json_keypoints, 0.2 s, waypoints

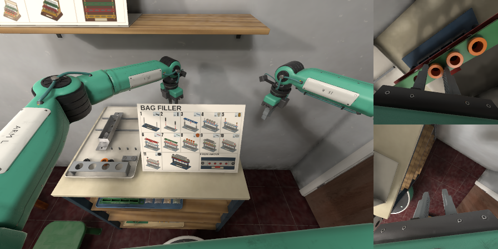R 616 -418 158, 1 0 -100, 53 -85 0, 27. L 732 13 142, 0 0 -100, -78 -63 0, 32. Base. Camera 137 -9 628, 69 -6 -72, -8 -100 0
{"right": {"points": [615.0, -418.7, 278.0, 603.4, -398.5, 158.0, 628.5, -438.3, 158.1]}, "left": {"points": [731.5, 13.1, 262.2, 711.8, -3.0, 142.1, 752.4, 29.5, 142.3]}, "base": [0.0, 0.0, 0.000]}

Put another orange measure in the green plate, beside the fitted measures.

{"right": {"points": [615.5, -418.1, 278.5, 603.8, -398.0, 158.5, 628.9, -437.8, 158.6]}, "left": {"points": [731.6, 12.7, 261.7, 710.6, -4.6, 141.5, 753.7, 30.7, 141.8]}, "base": [0.2, -0.8, 0.000]}
